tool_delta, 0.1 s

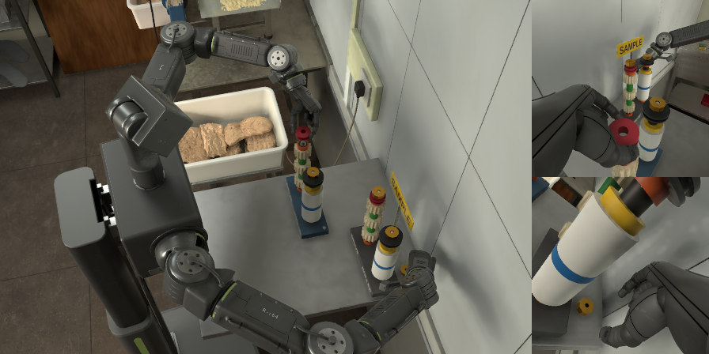R 318 1372 688, 10 98 17, 24 -19 95, 29, tips 12 11 104, 12 68 105, 5 37 62, -9 34 55, -18 33 50. L 48 1196 1009, -22 78 -59, -94 0 35, 21, tips 12 -16 104, 13 -63 105, 6 -38 54, -9 -36 48, -19 -34 44. Base. Camera 1476, -3 81 59, 100 4 0

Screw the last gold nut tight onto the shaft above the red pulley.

R509525551500497495499t500500500m500500500r500500500l501500499 L500500500500500500485t500493499i501507499m500500500r500500500l501500500
